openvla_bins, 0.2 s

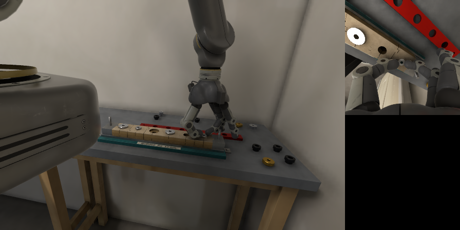R 102 64 499, -1 94 35, 92 -13 37, 12, tips 0 -21 158, 30 95 177, 0 14 160, -30 100 175. Base. Camera 268, 5 -94 -33

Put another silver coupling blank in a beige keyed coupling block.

128 128 128 128 128 128 20 128 124 130 128 128 128 128 136 131 128 128 128 128 128 128
